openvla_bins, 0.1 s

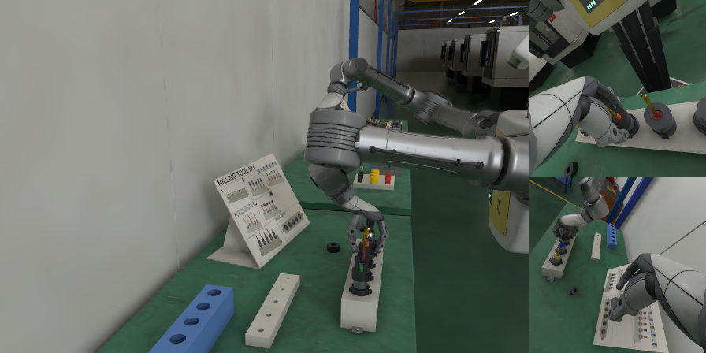R 219 -133 1565, 2 97 25, -65 20 -73, 8, tips 17 34 123, 18 68 124, 7 47 80, -11 43 71. L 269 188 1232, 1 97 24, -98 5 -17, 41, tips 14 -22 134, 25 -79 135, 6 -79 135, -11 -43 67. Base. Camera 627, -2 -97 -25

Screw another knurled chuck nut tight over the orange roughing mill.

128 128 128 128 128 128 19 128 128 128 128 128 128 128 128 128 128 128 128 128 128 128 128 123 126 53 129 122 126 128 130 127 128 130 127 128 128 127 128 128 128
